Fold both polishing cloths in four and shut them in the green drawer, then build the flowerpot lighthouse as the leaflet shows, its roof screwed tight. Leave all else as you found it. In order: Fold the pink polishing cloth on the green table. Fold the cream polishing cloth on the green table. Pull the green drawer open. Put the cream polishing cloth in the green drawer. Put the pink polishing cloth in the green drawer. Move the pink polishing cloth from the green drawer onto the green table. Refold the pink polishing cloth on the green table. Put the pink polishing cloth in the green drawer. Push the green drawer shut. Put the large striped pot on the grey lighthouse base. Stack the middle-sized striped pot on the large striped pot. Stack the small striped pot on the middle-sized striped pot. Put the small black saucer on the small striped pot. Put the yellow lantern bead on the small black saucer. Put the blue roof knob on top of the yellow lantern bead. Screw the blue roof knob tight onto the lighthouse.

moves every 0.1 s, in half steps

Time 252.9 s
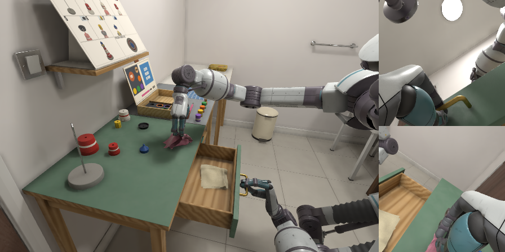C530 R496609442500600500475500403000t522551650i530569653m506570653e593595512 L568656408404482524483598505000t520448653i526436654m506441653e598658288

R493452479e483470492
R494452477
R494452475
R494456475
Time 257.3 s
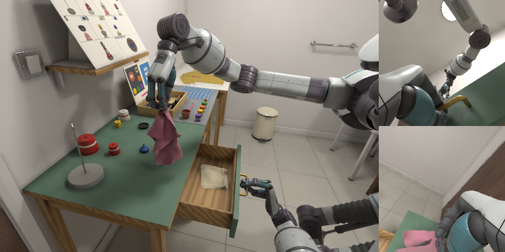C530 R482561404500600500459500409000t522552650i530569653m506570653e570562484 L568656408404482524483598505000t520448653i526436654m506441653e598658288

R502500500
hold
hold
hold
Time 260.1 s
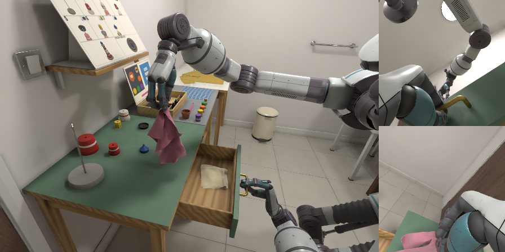C530 R483561404500600500459500409000t522552650i530569653m506570653e570562485 L568656408404482524483598505000t520448653i526436654m506441653e598658288

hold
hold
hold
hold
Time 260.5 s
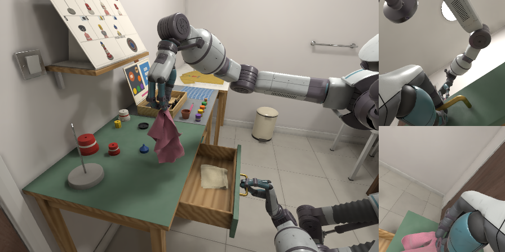C530 R483561404500600500459500409000t522552650i530569653m506570653e570562485 L568656408404482524483598505000t520448653i526436654m506441653e598658288

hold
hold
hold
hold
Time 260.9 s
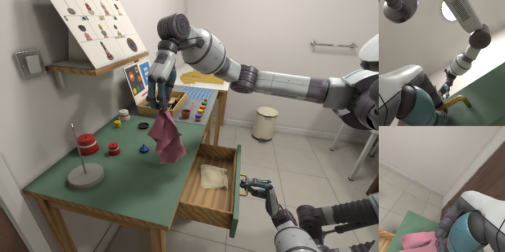C530 R483561404500600500459500409000t522552650i530569653m506570653e570562485 L568656408404482524483598505000t520448653i526436654m506441653e598658288

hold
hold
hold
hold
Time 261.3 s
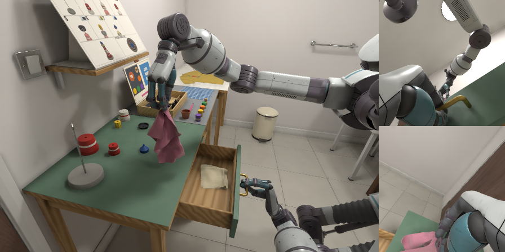C530 R483561404500600500459500409000t522552650i530569653m506570653e570562485 L568656408404482524483598505000t520448653i526436654m506441653e598658288

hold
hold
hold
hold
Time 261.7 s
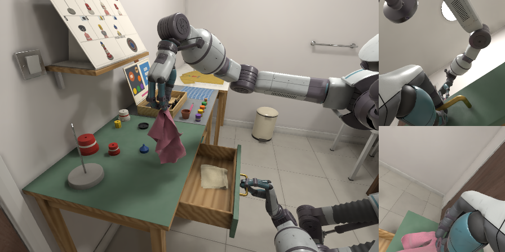C530 R483561404500600500459500409000t522552650i530569653m506570653e570562485 L568656408404482524483598505000t520448653i526436654m506441653e598658288

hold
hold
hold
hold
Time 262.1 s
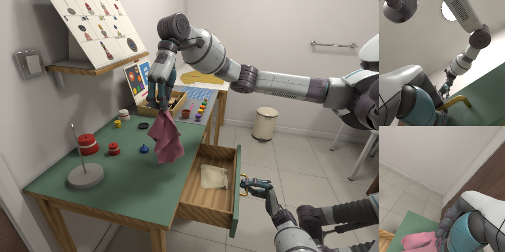C530 R483561404500600500459500409000t522552650i530569653m506570653e570562485 L568656408404482524483598505000t520448653i526436654m506441653e598658288

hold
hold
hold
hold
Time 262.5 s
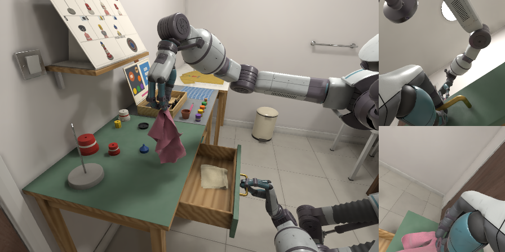C530 R483561404500600500459500409000t522552650i530569653m506570653e570562485 L568656408404482524483598505000t520448653i526436654m506441653e598658288

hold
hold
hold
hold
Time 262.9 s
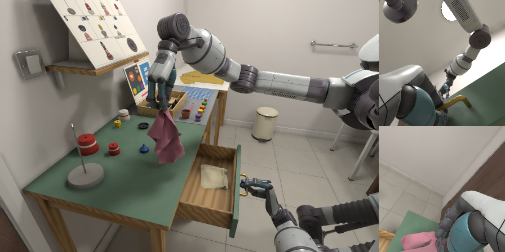C530 R483561404500600500459500409000t522552650i530569653m506570653e570562485 L568656408404482524483598505000t520448653i526436654m506441653e598658288

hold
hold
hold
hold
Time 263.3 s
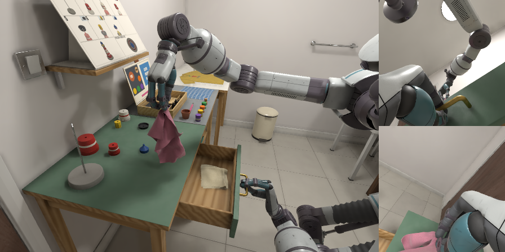C530 R483561404500600500459500409000t522552650i530569653m506570653e570562485 L568656408404482524483598505000t520448653i526436654m506441653e598658288

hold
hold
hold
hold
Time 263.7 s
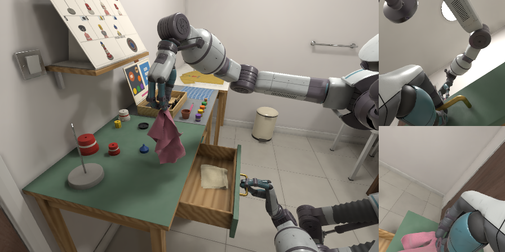C530 R483561404500600500459500409000t522552650i530569653m506570653e570562485 L568656408404482524483598505000t520448653i526436654m506441653e598658288

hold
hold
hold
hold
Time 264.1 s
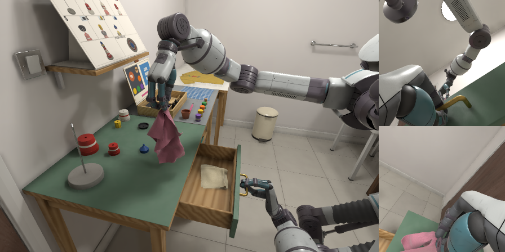C530 R483561404500600500459500409000t522552650i530569653m506570653e570562485 L568656408404482524483598505000t520448653i526436654m506441653e598658288

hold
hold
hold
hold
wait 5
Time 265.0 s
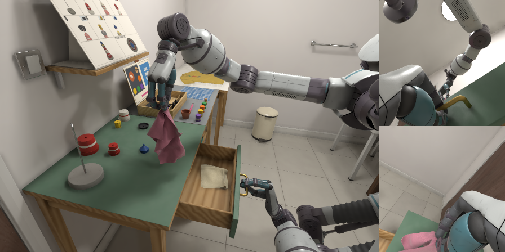C530 R483561404500600500459500409000t522552650i530569653m506570653e570562485 L568656408404482524483598505000t520448653i526436654m506441653e598658288

R493520504500494500500
R485540512498488500500
R480554520498484500500
R482554525498484500500
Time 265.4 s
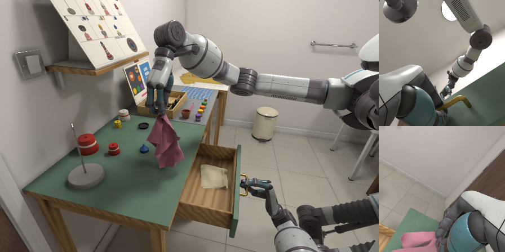C530 R480568407499600499466499406000t522552650i530569653m506570653e570566484 L568656408404482524483598505000t520448653i526436654m506441653e598658288

R490550532498488500500
R496544542496490501500
R503536553492492502500e520530536
R509532558492496502500
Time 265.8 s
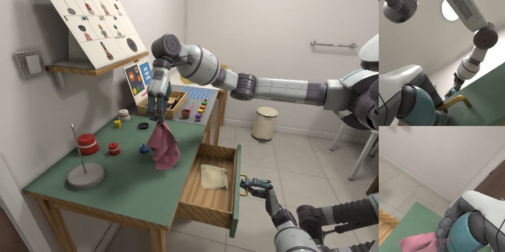C530 R478578415498600496474496404000t522552650i530569653m506570653e573573488 L568656408404482524483598505000t520448653i526436654m506441653e598658288

R511528559492498502500
R512528557492498502500
R513526559492498500500
R515526558492498500500
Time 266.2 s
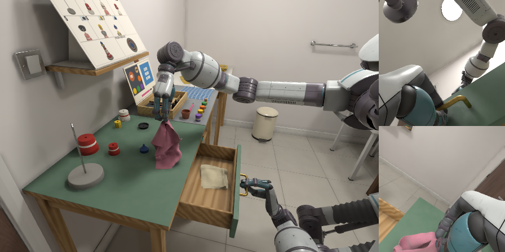C530 R481584427497599490475489404000t522552650i530569653m506570653e578580497 L568656408404482524483598505000t520448653i526436654m506441653e598658288

R515526558492500502500
R514526556492500502500e531526540
R513522550494500500500e527518532
R510518541496500499500m500499500e523516525
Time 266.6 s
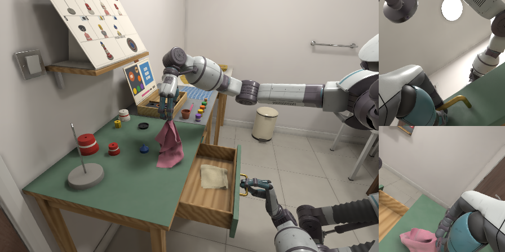C530 R484589440496599484476484404000t522552650i530569653m506570653e585586505 L568656408404482524483598505000t520448653i526436654m506441653e598658287

R505508521496500501500
R502504508
R500500500
hold
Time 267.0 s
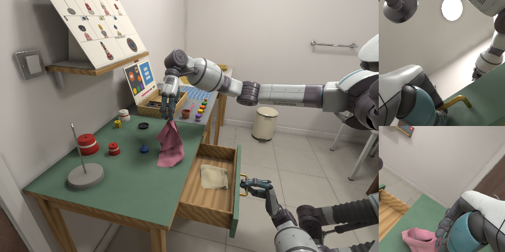C530 R485591442495598482476482405000t522552650i530569653m506569653e587588507 L568656408404482524483598505000t520448653i526436654m506441653e598658287

hold
hold
hold
hold
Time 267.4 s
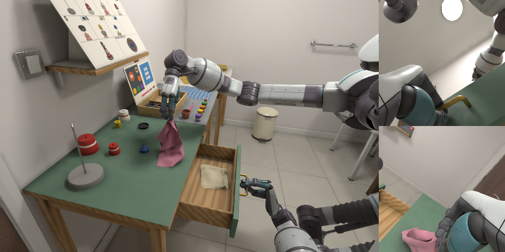C530 R484591442495598483476482405000t522552650i530569653m506569653e587588507 L568656408404482524483598505000t520448653i526436654m506441653e598658287

hold
hold
hold
hold
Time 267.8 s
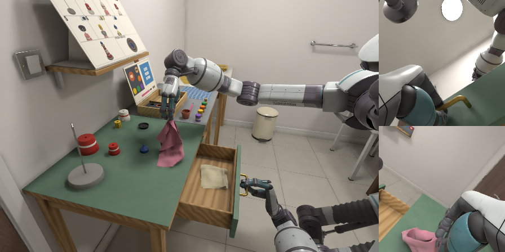C530 R484591442495598483476482405000t522552650i530569653m506569653e587588507 L568656408404482524483598505000t520448653i526436654m506441653e598658287

hold
hold
hold
hold
R506508515 L510498498t502487495i503510496m500503498
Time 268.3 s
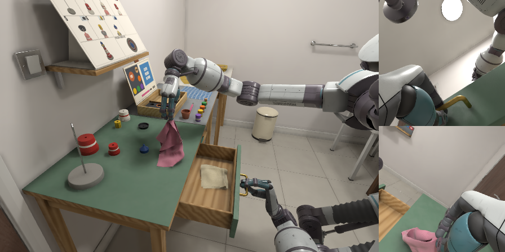C530 R484591442495598483476482405000t522552650i530569653m506569653e587588507 L568656408404482524483598505000t520448653i526436654m506441653e598658287

R510518532 L519496495t500501500i500501500m500501500
R515526544498500500500 L529498493i499499500m500499500
R517524543496498501500 L541498490i498499500
R519524541 L554492486
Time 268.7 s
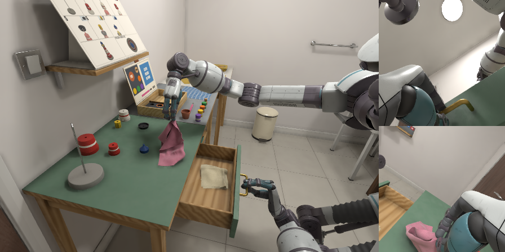C530 R487596450495598481476481405000t522552650i530569653m506569653e591591511 L571655407404482524483598505004t520458655i525433655m505434656e600658286

R518524539498500499500 L562480486500500498500t500492498i500501499m501505496
R518526539498500499500 L544442493499500494500t501493497i499497499m500500497e507494486
R517530541498500500500 L511410503498500490500t501505499i501489501m500492500e488484486
R517530541496500501500 L474398513496500484500t501510500i501490501m500486502e477480491
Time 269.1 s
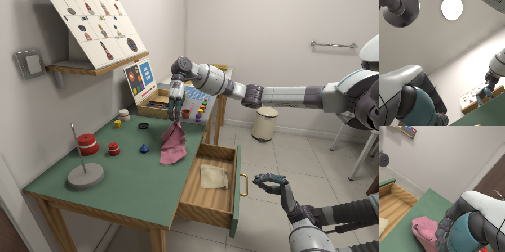C530 R491601459495598480476479405000t522552650i530569653m506569653e597595516 L580644405404487524488599503000t520452652i525431654m506436652e602657283

R518532539 L453404518494500477500t501514501i503489500m500485502e474482494
R517526535498500500500 L435412521493500471500t501513501i503491500m500485502e468482502
R515522527498500500500 L427424521492502467500t501507500i503493499e463482507
R508514516 L422438518491502465500i502496500m500495500e461480510
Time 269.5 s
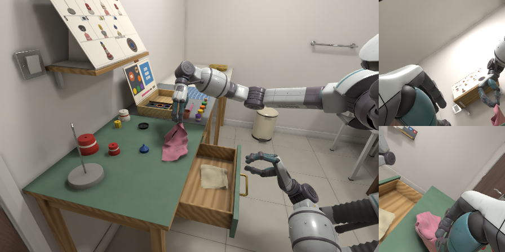C530 R494607466494597477477477406000t522552650i530569653m506569653e602599520 L567626409403509524509600498028t521467653i528418655m506418655e595654283

L421448512491500465500e460480512
R500500500 L420458508491500463500e458476513
L421468506493502463500e455474511
L423472505493502463500e453470512
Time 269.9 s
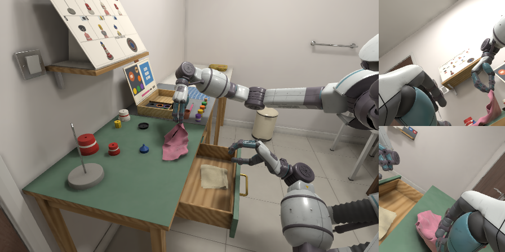C530 R495607467494597477476477406000t522552650i530569653m506569653e603599520 L550618411409536522535593492030t522467653i529417654m506417654e586649286

L422474503491500463500e452468514
L426478502491500465500e451466517
L430482501491500463500t500502500i500498500m500498500e451466519
L436486502491500463500e454466520
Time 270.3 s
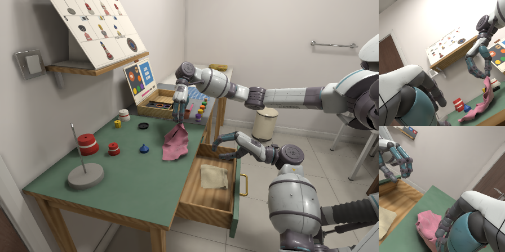C530 R495608467494597477476477406000t522552650i530569653m506569653e603600520 L535615412422560519558580486030t522468653i529417654m506417654e576642289

L442490500491500463500e456466522
L447494501491500463500e460468523
L449494501491500463500e463470524
L452494500491500463500e465470525
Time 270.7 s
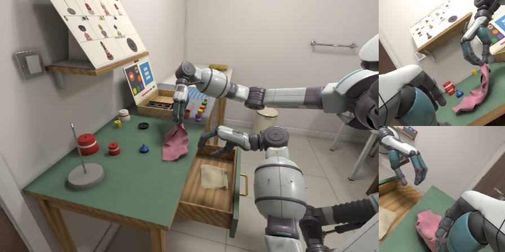C530 R495607467494597477476477406000t522552650i530569653m506569653e603599520 L524614412442580515577560481034t521469653i529415654m506415654e568635294

L454498499491500463500e465472525
L456500499491500465500e468474527
L459500500491500465500e470476528
L461502500491500463500e473476532
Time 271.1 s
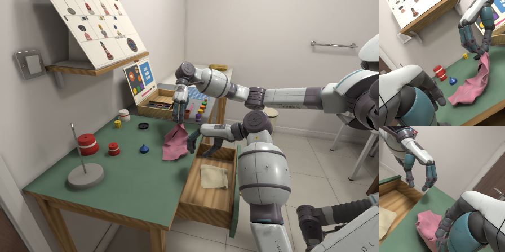C530 R495608467494597477476477406000t522552650i530569653m506569653e603599520 L515615412465593509591536477034t521469653i529415654m506415654e561629300

L461502500491500463500e474478534
L463504499491500465500e474478534
L465504499492500467500
L471502499493500473500
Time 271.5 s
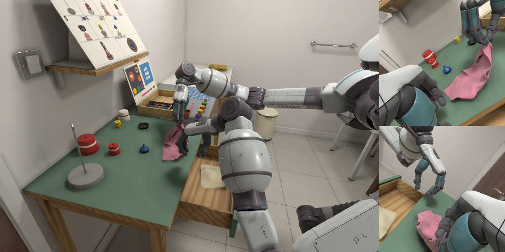C530 R495608467494597477476477406000t522552650i530569653m506569653e603599520 L508616411491600502597509476034t521469653i529415654m506415654e555625307

L479502499496500483500
L490500501498500492500
hold
L500500500500500500500
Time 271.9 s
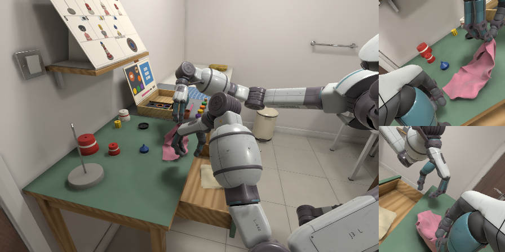C530 R495608467494597477476477406000t522552650i530569653m506569653e603599520 L506616411500600500597500475034t521469653i529415654m506415654e553623310

hold
L499502502500498500500t500499500i500501500m500501500
L495506520500490500500m501500500
L492512543500480500500t500493499i500504499m500502499
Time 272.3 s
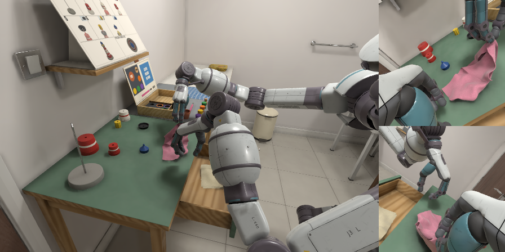C530 R495607467494597477476477406000t522552650i530569653m506569653e603599520 L505617414500600500598500480032t522468653i529416654m506416654e553623312

L488518567500472500500t500498500i500502500m500502500
L484520576500468500500t500496500i500503500m500501500
L487522571500470500500t501492498i500506499m500503499e492496583
L490524558499474502500t500502500i500499500m500499500
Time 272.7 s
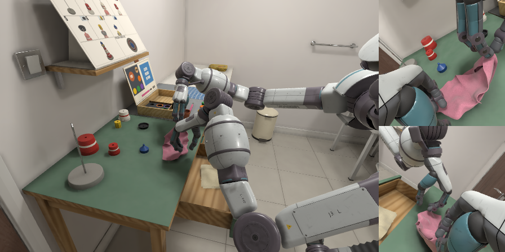C530 R495608467494597477476477406000t522552650i530569653m506569653e603599520 L502622429501600500600499502022t522462652i529421654m506418653e551624330

L491528539499482502500t500503501i501498501m500500501
L493530529500490502500
L495532520500494502500
L496530516500496500500
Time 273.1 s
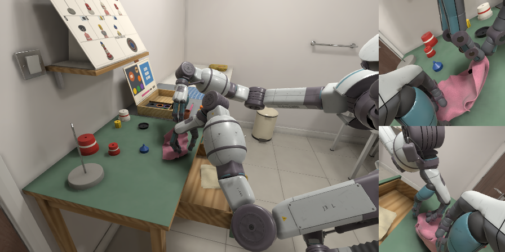C530 R495608467494597477476477406000t522552650i530569653m506569653e603599520 L501628434500600500599500510029t522467653i530417655m506417655e552625337

L498518507
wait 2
L500502500
hold
L500504500
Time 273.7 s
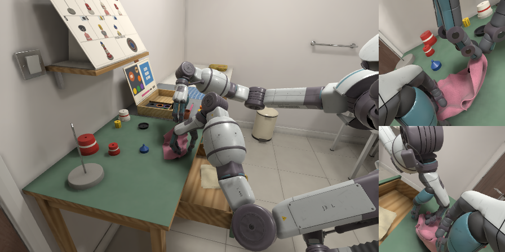C530 R495608467494597477476477406000t522552650i530569653m506569653e603599520 L501630435500600500599500511029t522467653i530417655m506418655e553626338

hold
L500506500
hold
L500506500
Li499500499
hold
L500506500
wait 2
Lt500496500i500502501m500503501
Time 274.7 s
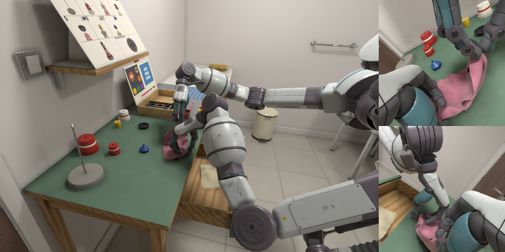C530 R495607467494597477476477406000t522552650i530569653m506569653e603599520 L501630435500600500599500510028t522467653i529418654m506418654e553626338

Lt500494500i501503501m500504501
Li501504500m500504500
Lt500495500i500506500m500505500
Lt500495500i500506500m500505500
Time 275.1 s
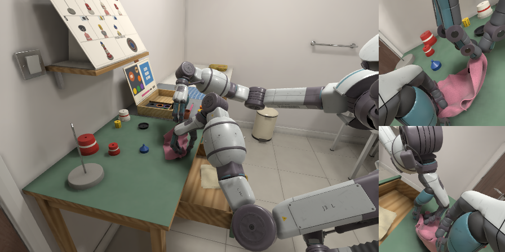C530 R495608467494597477476477406000t522552650i530569653m506569653e603599520 L501630435500600500599500510016t522460653i530423655m506424654e553626338

L500508500t500495500i500505500
Lt500495500i500506500m500504501
Lt500495500i500506500m500504501
Lt499495500i500506500m500504501
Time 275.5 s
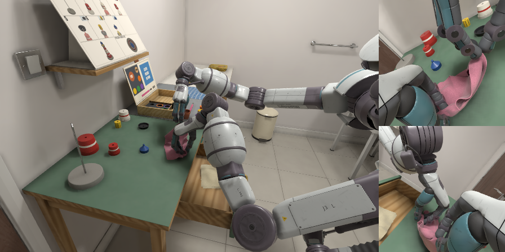C530 R495607467494597477476477406000t522552650i530569653m506569653e603599520 L501630435500600500599500510005t522455654i530429655m506429654e553626338

Lt499494499i500507499m500504500
Lt499494499i500507499m500499500
Lt500493499i500507499m500499500
Lt500498499i500506499
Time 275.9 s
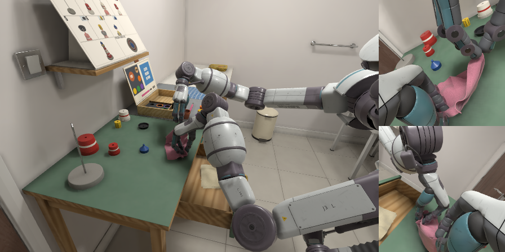C530 R495607467494597477476477406000t522552650i530569653m506569653e603599520 L501630435500600500599500511001t521453654i530434655m506430654e553626338

Lt500495498i500504498m500501500
Lt501490497i499507498m500503500
Rt500502500i500498500 L500506500t501484495i499509496m500505499
hold
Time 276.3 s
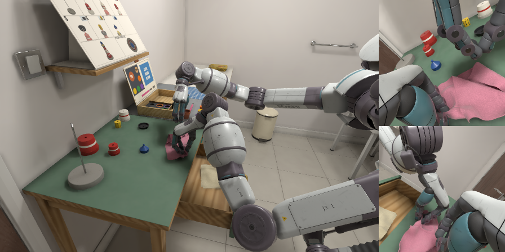C530 R495607467494597477476477406000t522552650i530568653m506569653e603599520 L501630435500600500599500510000t521454654i530435655m506432654e553626338

Rt499494503i500503502m500500502 L498500500500500500500
Rt499497503i500500502m500498502
Ri500499501 L500502500
Rt500503501i500496500m500496500
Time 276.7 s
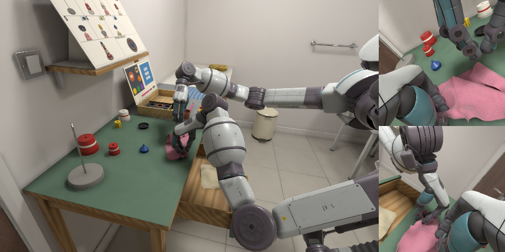C530 R495608467494597477476477406000t521549653i530568655m506567655e603599520 L501630435500600500599500510000t521453654i530434655m506432654e553626338

Rt501502499i500498499m500499499
R500502500500502500500t501503499i500498499m500499499
R504506501501508498500t500497499i500503500m500504500
R511512503505516497500t500489501i500510501m500512501
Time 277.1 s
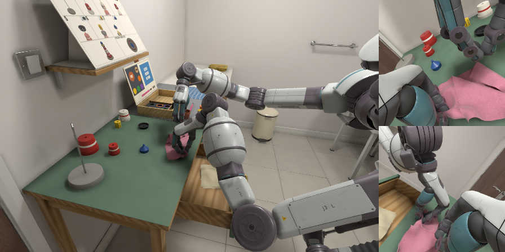C530 R495608467494598479472478406000t521549653i530568654m506568654e604600521 L501630435500600500599500510000t521453654i530434655m506432654e553626338

R517516504507524496500t500484500i500514500m500513500
R522518505509530496500i500512500m500513500
R521520503509532494500t500492500m500507500
R519522503509534494500
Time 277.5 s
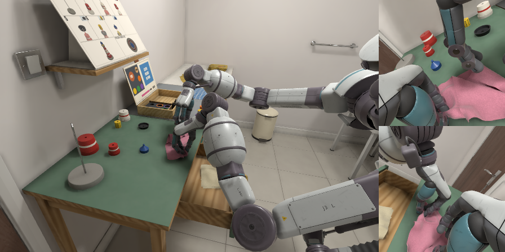C530 R500612468495599487451486414026t521535653i530582654m506582654e612602527 L501630435500600500599500510000t521453654i530434655m506432654e553626338

R520520505509534494500
R522522505509532494500
R522522505509532494500
R520522505509532496500e531492523
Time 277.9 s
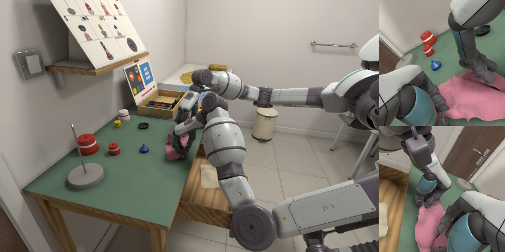C530 R504617470497600494431494428028t521534653i530582654m506582654e619602532 L501630435500600500599500510000t521453654i530434655m506432654e553626338

R519524503509530496500
R517528502507526496500
R514532498505520497500
R512534499503514497500
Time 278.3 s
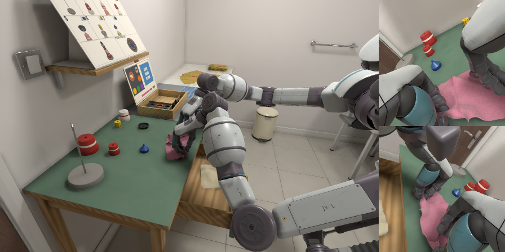C530 R508623470500600500419499441028t521534653i530582654m506582654e624602535 L501630435500600500599500510000t521453654i530434655m506432654e553626338

R510534498501510498500
R505528497500506500500
R501516498
R501506498
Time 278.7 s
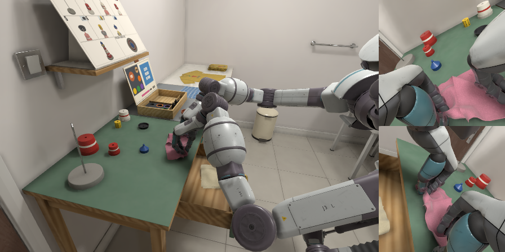C530 R509628470500600500417500444028t521534653i530582654m506582654e627604535 L501630435500600500599500510000t521453654i530434655m506432654e553626338

hold
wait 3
R498502500
R498504500
R500506500
